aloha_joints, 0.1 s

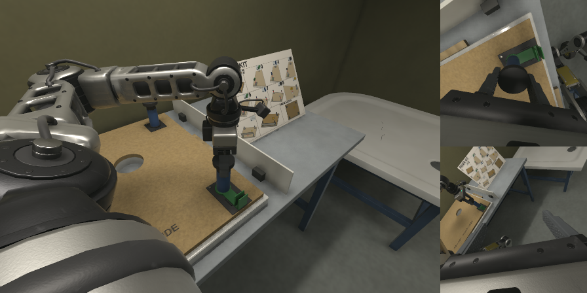R joints 92 108 -51 134 -45 66 0, 297 -258 1137, 52 62 -58, 63 -74 -22, 110. L joints 63 82 -59 125 -91 95 3, 334 337 901, 0 -1 -100, -63 -78 0, 52. Torso joints 349. Base. Head 50 38. Camera 96 66 1235, 51 60 -62, 77 -64 0
[1.091, 1.432, -1.035, 2.179, -1.585, 1.651, 0.052, 0.48, 1.597, 1.892, -0.888, 2.340, -0.781, 1.149, -0.003, 1.00, 0.349, 0.000, 0.000, 0.000, 0.872, 0.664]

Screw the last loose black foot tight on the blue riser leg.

[1.121, 1.434, -1.067, 2.183, -1.588, 1.648, -0.415, 0.42, 1.597, 1.892, -0.887, 2.339, -0.781, 1.149, -0.003, 1.00, 0.349, 0.000, 0.000, 0.000, 0.872, 0.664]
